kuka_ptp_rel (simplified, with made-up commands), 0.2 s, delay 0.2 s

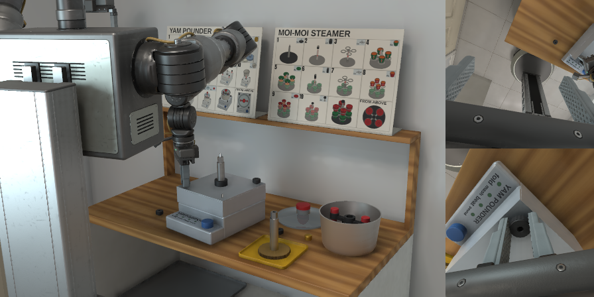R joints 96 -1 -128 97 -51 1 -122, 468 -48 143, 0 0 -100, 79 61 0, 24. L joints 142 17 -138 72 -84 55 126, 560 297 589, 0 0 -100, 0 -100 0, 110. Torso joints 929. Camera -965 -808 703, 88 39 -27, 39 -92 -3

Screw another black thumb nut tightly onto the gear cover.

R: PTP_REL {A1 -2.11, A2 1.47, A3 3.79, A4 -0.35, A5 -4.10, A6 -1.60, A7 21.64}
R: GRIP(0.3)
L: PTP_REL {A1 0.13, A2 0.12, A3 0.21, A4 0.31, A5 -0.02, A6 -0.14, A7 0.25}
